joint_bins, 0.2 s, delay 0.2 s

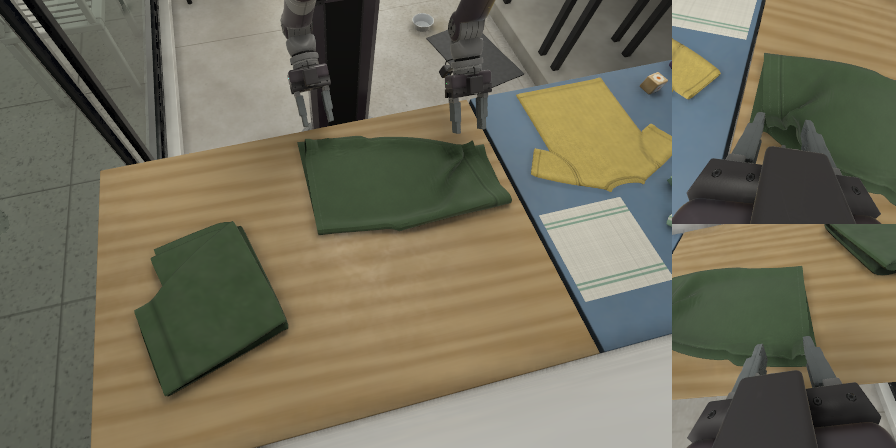R joints -4 45 85 82 2 -83 0, 332 -176 87, 78 3 -63, 5 -100 2, 53. L joints -2 44 62 85 0 -55 0, 448 179 93, 69 -2 -73, -3 -100 0, 53. Torso joints 868. Base. Camera 996 -284 841, -44 10 -89, 24 97 -1

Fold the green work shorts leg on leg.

125 108 113 150 132 158 129 145 127 118 119 136 129 154 127 145 128 128 128 128
